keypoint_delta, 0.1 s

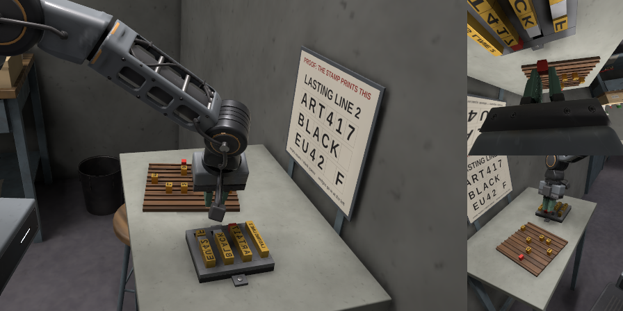R -4 427 660, -8 93 36, -98 -1 -20, 15. Camera 1369, 4 45 89, 100 -8 0

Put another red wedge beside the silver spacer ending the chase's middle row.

R505507480478498502508499504
